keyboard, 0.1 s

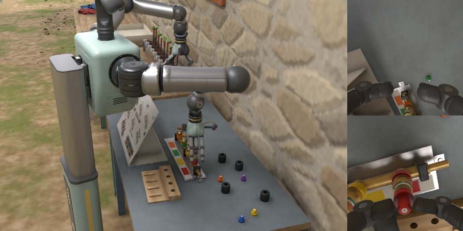R 92 894 1419, 1 100 -6, 8 -6 -100, 19, tips 0 -21 128, 23 77 145, 0 17 130, -23 80 145. L 38 697 1937, 1 100 0, 99 -1 -16, 24, tips 0 22 129, 23 -102 129, 0 -20 130, -23 -102 129. Base. Camera 1006, 0 45 89, 100 0 0

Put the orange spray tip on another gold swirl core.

R> r3 index 0 2 -1 ring 0 4 -3 L> x1
